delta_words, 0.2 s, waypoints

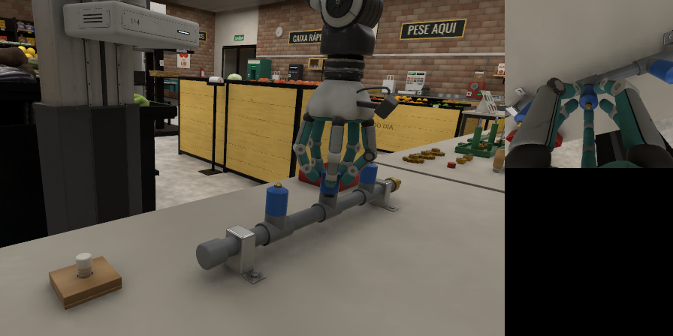R 137 143 525, 0 100 0, -86 0 51, 36, tips 0 -25 147, 25 -8 147, 16 22 146, -15 21 146, -25 -8 147. Camera 243, 1 26 97, 100 -6 0

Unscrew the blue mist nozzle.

R right 0 tipaway 0 close 9t500505500i494502500m497496500r503496500l505502500
